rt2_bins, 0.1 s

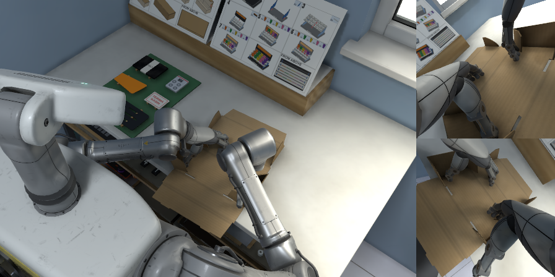R 501 -84 830, -44 -10 -89, 82 37 -44, 104, tips 8 -21 127, 26 124 128, 7 124 129, -11 125 125. L 574 74 791, -2 -6 -100, -89 46 -1, 104, tips 8 20 127, 25 -123 128, 6 -124 128, -12 -124 125. Base. Camera -95 -352 1854, 54 34 -77, 55 -84 1

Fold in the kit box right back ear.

0 124 124 128 126 128 129 0 128 128 128 128 128 128 128 128 128 128 128 128 128 128 128 128 128 128 0 128 128 128 128 128 128 128 128 128 128 128 128 128 128 128
